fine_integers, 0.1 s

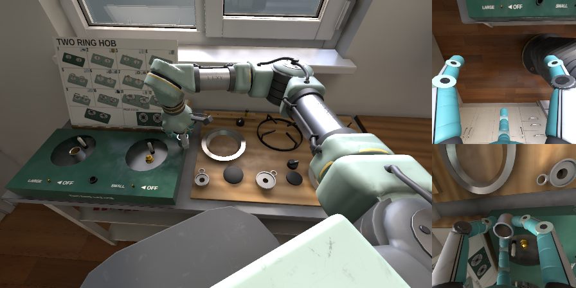R 524 -117 105, 16 -9 -98, -38 91 -15, 33, tips 0 -23 146, 21 12 146, -23 13 146. L 419 370 286, 0 0 -100, 0 -100 0, 142, tips 0 82 147, 71 -41 147, -71 -41 147. Base. Head -25 49. Camera 97 -32 558, 59 -28 -75, -43 -90 0
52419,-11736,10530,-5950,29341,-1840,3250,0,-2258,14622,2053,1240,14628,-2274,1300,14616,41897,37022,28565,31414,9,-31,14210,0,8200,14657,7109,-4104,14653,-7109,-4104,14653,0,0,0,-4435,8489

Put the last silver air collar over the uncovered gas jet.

53943,-4210,10393,-6024,29429,-1785,1755,0,-1458,14322,853,740,14128,-974,700,14116,41896,37041,28555,31403,8,-30,14210,0,8201,14657,7109,-4105,14653,-7109,-4105,14653,-6,-12,-2,-4430,8489
